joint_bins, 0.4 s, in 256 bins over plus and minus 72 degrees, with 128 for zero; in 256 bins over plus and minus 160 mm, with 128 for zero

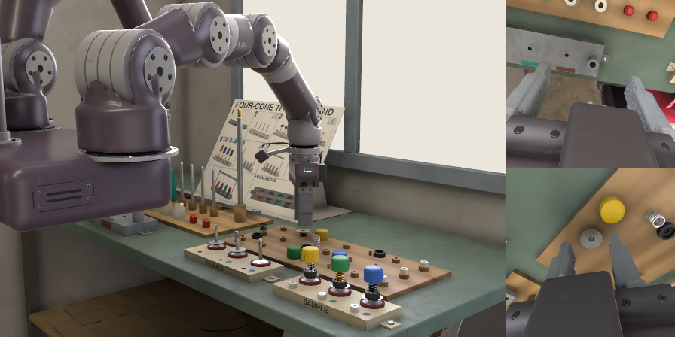R joints -20 72 7 48 0 53 55, 576 4 51, -1 0 -100, -57 -82 0, 45. L joints 20 16 25 104 0 35 -20, 396 311 190, 0 0 -100, 0 -100 0, 94. Torso joints 745. Base. Camera -360 -944 385, 63 75 -17, 76 -65 -1

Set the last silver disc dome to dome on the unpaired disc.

128 132 128 125 128 126 128 121 128 128 128 128 128 128 128 255 128 128 128 128
